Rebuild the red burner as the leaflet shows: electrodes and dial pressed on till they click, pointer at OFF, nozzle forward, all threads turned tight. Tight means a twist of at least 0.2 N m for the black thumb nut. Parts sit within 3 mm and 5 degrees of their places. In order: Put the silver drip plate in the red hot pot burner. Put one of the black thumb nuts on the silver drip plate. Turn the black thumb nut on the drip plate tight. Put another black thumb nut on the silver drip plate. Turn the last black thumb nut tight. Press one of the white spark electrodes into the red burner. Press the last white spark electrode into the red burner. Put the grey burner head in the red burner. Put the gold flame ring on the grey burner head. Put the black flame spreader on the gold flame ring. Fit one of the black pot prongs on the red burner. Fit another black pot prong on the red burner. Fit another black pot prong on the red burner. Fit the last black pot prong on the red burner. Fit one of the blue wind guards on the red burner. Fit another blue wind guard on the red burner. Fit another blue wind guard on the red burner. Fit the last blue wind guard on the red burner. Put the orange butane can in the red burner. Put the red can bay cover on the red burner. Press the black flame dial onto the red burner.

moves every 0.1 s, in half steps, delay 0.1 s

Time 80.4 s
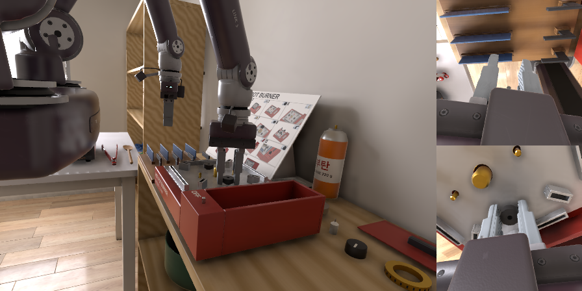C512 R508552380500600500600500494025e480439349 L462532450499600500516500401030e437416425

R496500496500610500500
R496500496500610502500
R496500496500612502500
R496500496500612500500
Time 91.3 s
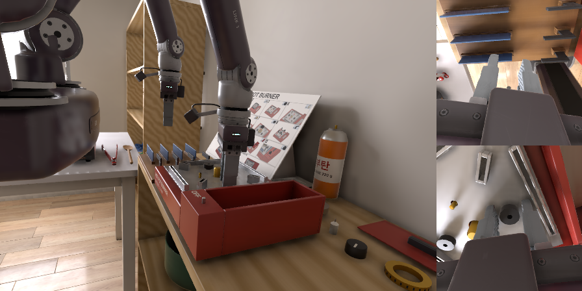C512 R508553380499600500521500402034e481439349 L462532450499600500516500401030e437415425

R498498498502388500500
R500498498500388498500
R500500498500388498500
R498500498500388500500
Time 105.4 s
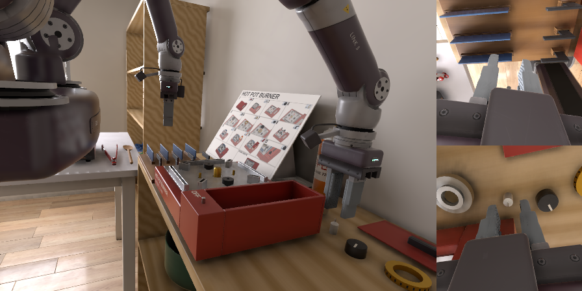C512 R561557362499600500541500409030e511457339 L462532450499600500516500401030e437415425

hold
hold
hold
R496512502
R496524502
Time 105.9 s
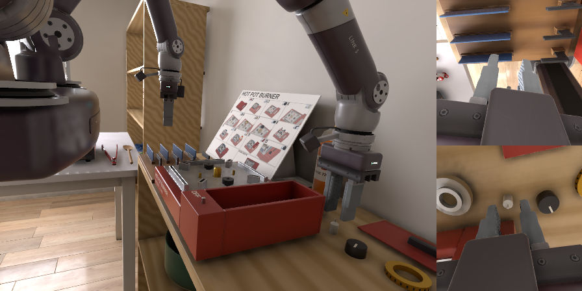C512 R561558362500600500541500409030e511458339 L462532450499600500516500401030e437415425

R498532500
R498534500
R498524500
R498512498500500500470
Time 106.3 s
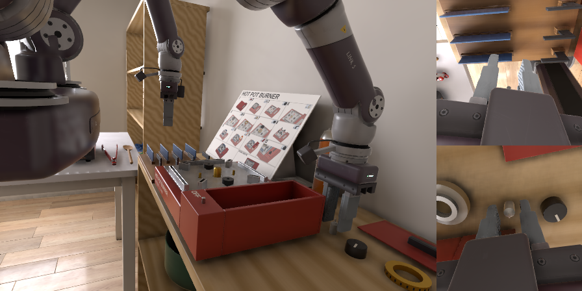C512 R561565362499600500541500409030e512463340 L462532450499600500516500401030e437415425

R498504498
hold
hold
R498496500
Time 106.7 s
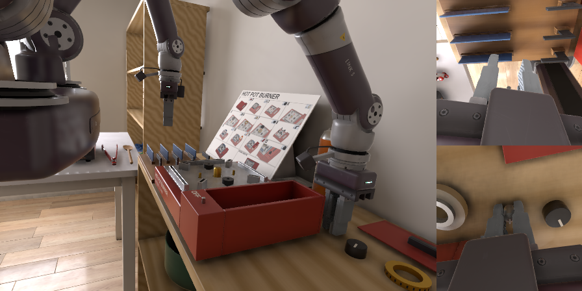C512 R561567362499600500541500409014e513465340 L462532450499600500516500401030e437415425

R498486500
R500470498
R498442498
R496420500
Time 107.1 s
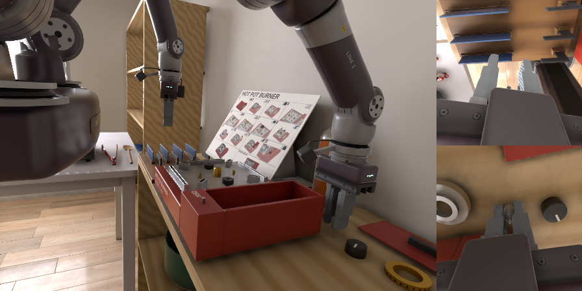C512 R561562362500600500541500409014e512462340 L462532450499600500516500401030e437415425

R488410503500498500500
R476410507500494500500
R449420518500488502500
R423438526498484502500
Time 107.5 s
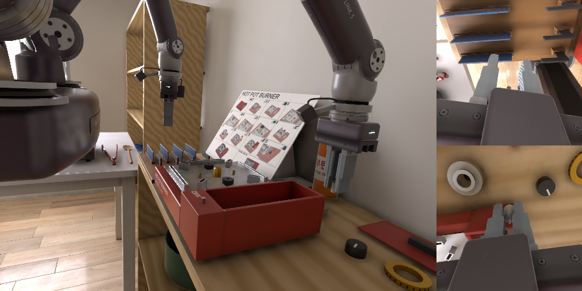C512 R557543364501600500544500410014e507448338 L462532450499600500516500401030e437415425

R402466534498480502500
R390490541500476502500
R386502543500474502500
R384506541500474502500
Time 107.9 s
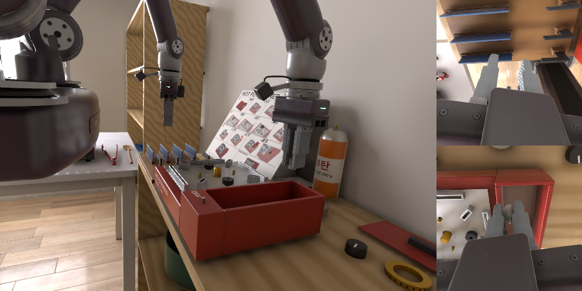C512 R536538372501600500557499418014e494435341 L462532450499600500516500401030e437415425

R382508541500476502500
R382508541502476504500
R384508543502474504500
R388510541500474502500e443498519 Le502500500
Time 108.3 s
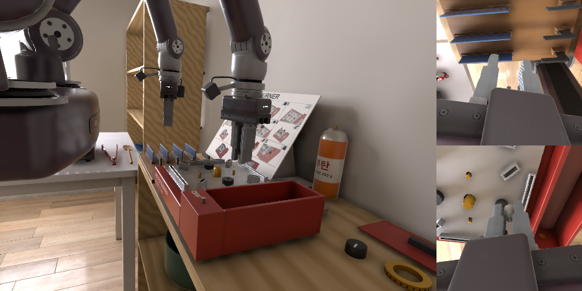C512 R511539381500600500572500430014e481430346 L462532450499600500516500401030e437415425

R402518532500480502500
R427524525502484502500
R459526514
R484526503
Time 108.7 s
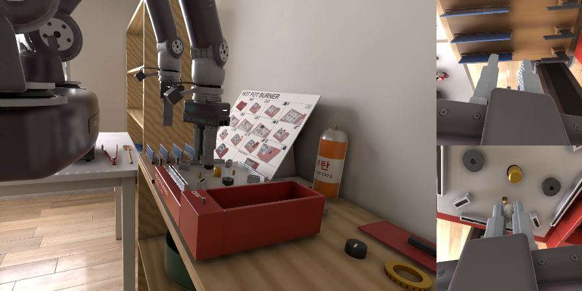C512 R493544388500600499581499441014e471431351 L462532450499600500516500401030e438415425

R496518498
hold
R498498498
hold
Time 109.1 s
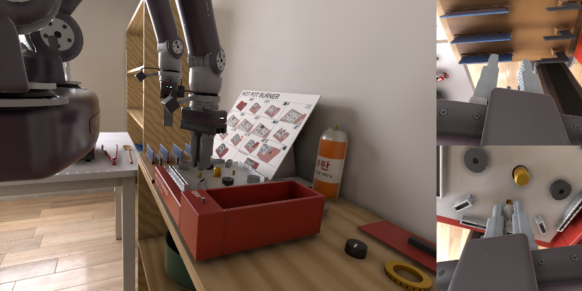C512 R492547388500600500581500441014e471433353 L462532450499600500516500401030e438415425

hold
R500504498
R500510498
R498510496
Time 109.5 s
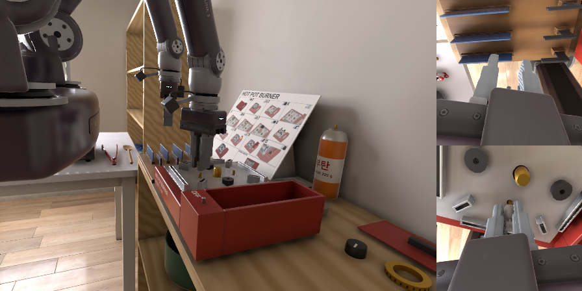C512 R492548388500600500581500441014e472434353 L462532450499600500516500401030e438415425

R498508496
R498506498
R498508498
R498510498
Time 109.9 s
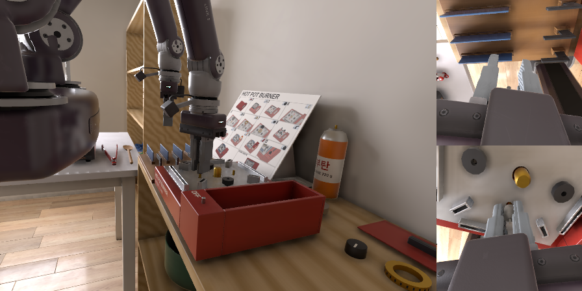C512 R492549388500600500581500441014e472435354 L462532450499600500516500401030e438415425

R498510498
hold
hold
R498498498
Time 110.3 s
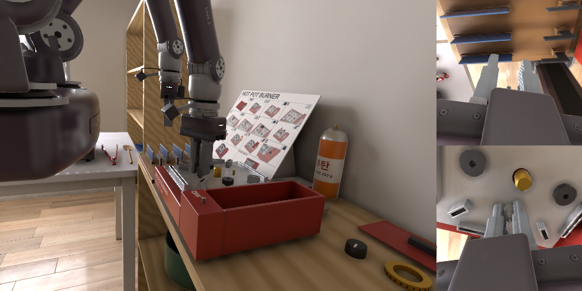C512 R492551388500600500581500441014e472436354 L462533451499600500516500401030e438415425

hold
hold
R498502498
R498506498
R498512498
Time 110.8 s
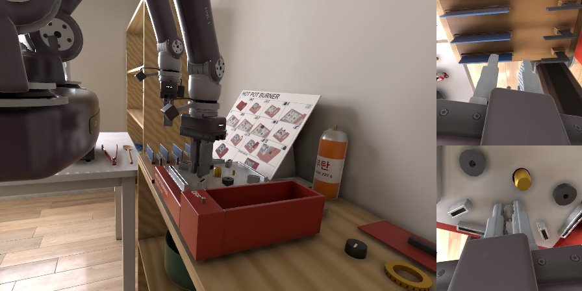C512 R492551388500600500581500441014e472436354 L462532450499600500516500401030e438415425

R498514498
R498518498
R498520498
R498520498
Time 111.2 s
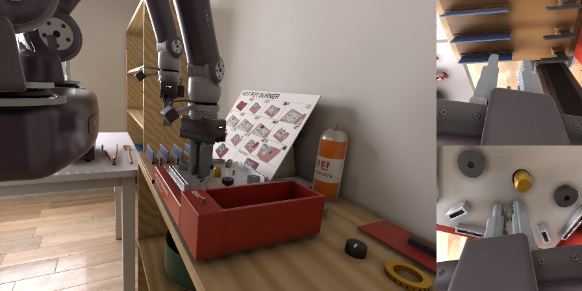C512 R492552388500600500581500441014e473437355 L462532450499600500516500401030e438415426

hold
R498514498
R498508498
R498502498
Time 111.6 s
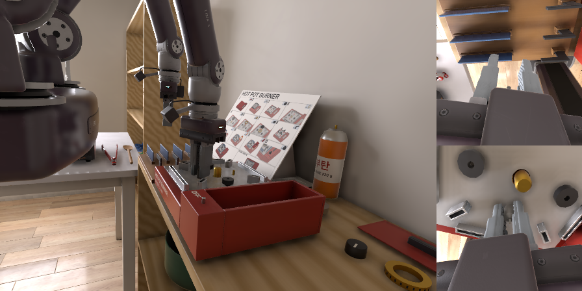C512 R492552388500600500581500441014e473437355 L462532450499600500516500401030e438415426

R498496498500500500500
hold
hold
R498496498500500500512
